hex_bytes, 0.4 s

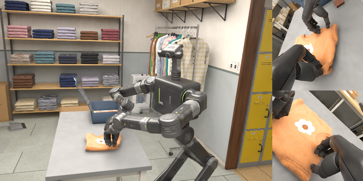R -136 688 1421, 0 100 0, -97 0 -26, 28, tips 15 25 124, 21 69 126, 4 69 125, -13 69 122, -28 72 109. L -112 678 1256, 0 100 0, 57 0 -82, 0, tips 13 -37 125, 19 -52 126, 4 -52 126, -12 -47 122, -27 -49 109. Base. Camera 713, 1 26 97, 100 -4 0

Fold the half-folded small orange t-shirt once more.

7FD80082B800800800B30800800800800800800800800800800800800800800800800800800800800800FFF800800800800800800800800800800800800800800800800800800
